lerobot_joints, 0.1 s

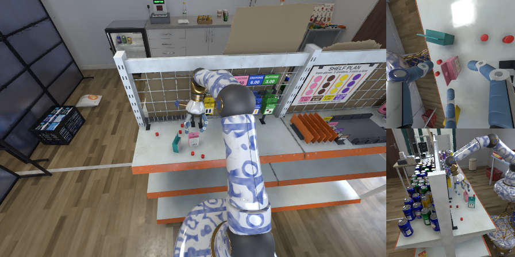R joints 1 44 10 69 5 85 47, 549 86 110, -32 17 -93, 69 -64 -35, 76, tips 0 -46 146, 40 23 147, -40 23 147. Torso joints 558. Base. Camera 19 142 681, 68 -8 -73, -11 -99 0
{"j1.pos": 1.2, "j2.pos": 43.8, "j3.pos": 9.7, "j4.pos": 69.4, "j5.pos": 5.5, "j6.pos": 84.7, "j7.pos": 47.4, "grip.pos": 54, "thumb_x.pos": 0.0, "thumb_y.pos": -46.2, "thumb_z.pos": 146.5, "index_x.pos": 39.9, "index_y.pos": 22.9, "index_z.pos": 146.8, "middle_x.pos": -40.1, "middle_y.pos": 23.3, "middle_z.pos": 146.8, "t1.pos": 557.5, "forward.pos": 0.0, "left.pos": 0.0, "turn_left.pos": 0.0}

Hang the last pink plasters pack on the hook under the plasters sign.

{"j1.pos": 1.4, "j2.pos": 45.3, "j3.pos": 9.8, "j4.pos": 70.9, "j5.pos": 5.5, "j6.pos": 81.8, "j7.pos": 46.3, "grip.pos": 54, "thumb_x.pos": 0.0, "thumb_y.pos": -46.4, "thumb_z.pos": 146.5, "index_x.pos": 39.9, "index_y.pos": 22.8, "index_z.pos": 146.8, "middle_x.pos": -40.0, "middle_y.pos": 23.2, "middle_z.pos": 146.9, "t1.pos": 557.5, "forward.pos": -0.1, "left.pos": 0.0, "turn_left.pos": 0.0}
